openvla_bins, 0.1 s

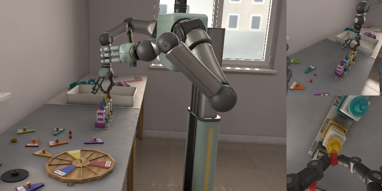R -231 -31 1851, -3 97 24, -85 10 -51, 8, tips 0 -14 144, 23 86 142, 0 12 146, -23 78 144. L -101 -170 1243, -50 -6 86, 86 -12 49, 126, tips 0 76 145, 23 -74 147, 0 -74 147, -23 -74 147. Base. Camera 585, 4 -97 -23

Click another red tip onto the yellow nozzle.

128 130 128 128 128 128 0 128 128 128 128 128 128 128 128 128 128 128 128 128 128 128 128 128 128 255 128 128 128 128 128 128 128 128 128 128 128 128 128 128 128
